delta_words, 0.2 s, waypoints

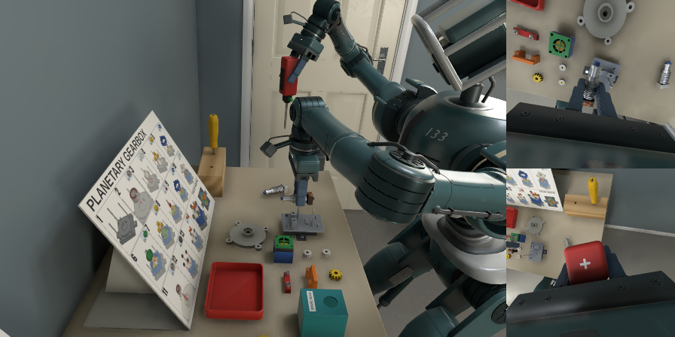R 109 270 1084, -47 87 -18, -35 0 94, 42. L 123 461 732, 0 100 0, -6 0 100, 21. Base. Camera 576, 2 47 88, 100 -3 0

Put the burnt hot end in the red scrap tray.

R up 1 close 10 L left 30 up 5 near 42 ccw 5 close 8
